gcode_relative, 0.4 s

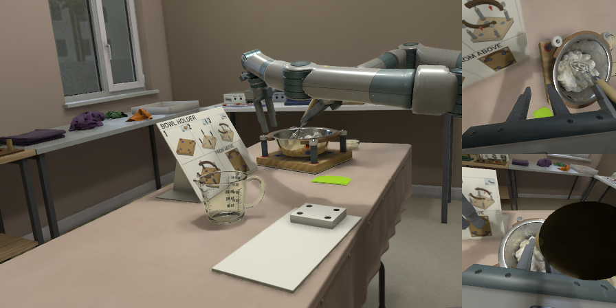R 750 -84 185, 80 -1 -59, -1 -100 -1, 24. L 793 112 183, -1 -26 -97, -4 -97 26, 42. Base. Camera -212 1343 445, 69 -69 -22, -72 -69 -8

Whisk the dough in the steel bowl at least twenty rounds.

T1 G91 G1 X0.1 Y-0.1 Z0.2 A0.0 B0.0 C0.0 S0.0
T2 G91 G1 X-0.1 Y-0.2 Z0.1
